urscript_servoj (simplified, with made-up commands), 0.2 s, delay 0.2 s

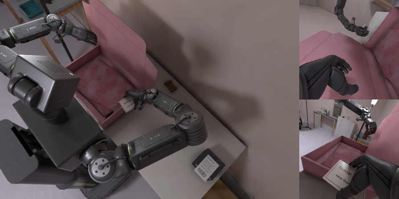R joints 104 23 -134 111 -26 20 125, 349 15 144, -33 6 -94, 5 100 5, 70, tips 13 -2 105, 18 83 106, 3 78 105, -11 77 102, -23 78 90. L joints 108 110 -119 112 -42 45 80, 397 401 232, 51 -15 -85, -32 88 -34, 40, tips 13 -13 104, 18 -65 105, 3 -66 105, -10 -66 102, -23 -67 92. Torso joints 742. Base. Camera 104 -321 1140, 31 26 -92, 74 -67 6
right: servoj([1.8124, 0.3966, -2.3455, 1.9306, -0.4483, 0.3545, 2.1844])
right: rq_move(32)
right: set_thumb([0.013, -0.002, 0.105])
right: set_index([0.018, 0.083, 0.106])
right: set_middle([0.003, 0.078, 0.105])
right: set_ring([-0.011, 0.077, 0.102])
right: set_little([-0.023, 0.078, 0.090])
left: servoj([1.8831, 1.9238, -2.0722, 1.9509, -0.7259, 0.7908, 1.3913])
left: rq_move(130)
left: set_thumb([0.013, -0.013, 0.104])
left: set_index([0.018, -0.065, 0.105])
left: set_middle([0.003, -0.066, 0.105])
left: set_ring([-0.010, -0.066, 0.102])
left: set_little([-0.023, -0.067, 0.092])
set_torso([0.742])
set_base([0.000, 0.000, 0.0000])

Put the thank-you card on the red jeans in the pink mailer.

right: servoj([1.7913, 0.0888, -2.2989, 1.9092, -0.4050, 0.2358, 2.2584])
right: rq_move(80)
right: set_thumb([0.012, 0.004, 0.106])
right: set_index([0.017, 0.083, 0.106])
right: set_middle([0.004, 0.076, 0.105])
right: set_ring([-0.011, 0.075, 0.102])
left: servoj([1.8829, 1.9241, -2.0717, 1.9525, -0.7263, 0.7899, 1.3920])
left: set_index([0.018, -0.064, 0.105])
left: set_middle([0.003, -0.065, 0.105])
left: set_little([-0.023, -0.066, 0.092])
set_base([0.000, 0.000, -0.0001])
